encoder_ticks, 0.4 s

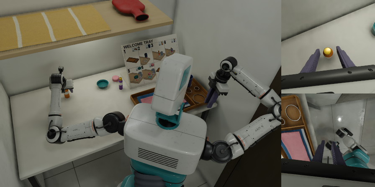R joints 122 45 -89 105 -55 101 -53, 372 -166 197, -7 13 -99, -88 -47 0, 25. L joints 140 121 -108 100 -115 86 5, 324 703 47, 48 26 -84, 48 -88 0, 61. Torso joints 216. Base. Camera -579 -70 1085, 70 21 -69, 32 -95 3
3430,2565,1031,3242,1424,3196,1445,25,3641,3429,818,3186,745,3026,2107,61,216,0,0,2048

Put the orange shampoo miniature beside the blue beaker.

3430,2565,1031,3242,1424,3196,1445,25,3641,3429,818,3186,745,3026,2107,0,216,0,0,2048
